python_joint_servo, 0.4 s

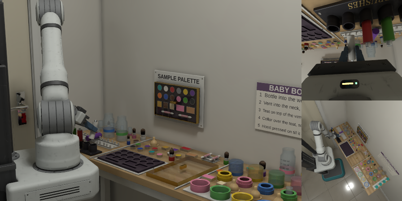R joints -74 30 136 -101 47 -20, 332 365 92, 77 9 -63, -15 99 -3, 23. Torso joints 527. Base. Camera -371 -1378 613, 48 85 -21, 87 -50 0
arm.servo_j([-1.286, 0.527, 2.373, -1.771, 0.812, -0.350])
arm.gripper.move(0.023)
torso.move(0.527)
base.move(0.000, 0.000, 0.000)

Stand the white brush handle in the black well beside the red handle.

arm.servo_j([-1.484, 0.705, 2.416, -1.762, 1.197, -0.030])
arm.gripper.move(0.014)
